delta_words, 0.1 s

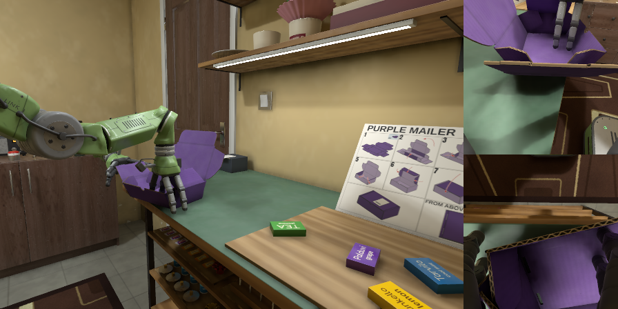R -200 280 790, 2 100 -1, -66 2 75, 126, tips 19 -74 147, 18 74 147, -18 74 147, -18 -74 147. L -379 253 1002, 77 37 -52, -56 0 -83, 126, tips 18 101 127, 18 -101 129, -18 -100 130, -18 102 129. Base. Camera 1136, 0 16 99, 100 -1 0

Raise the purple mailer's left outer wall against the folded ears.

R down 6 near 2 tipnear 1 tipright 1t500500500i500495502m500499501r500501500 L right 28 down 7 near 9 tipnear 1 cw 4 tipright 1t500500499i500499499m500498498r500500500 B500500500
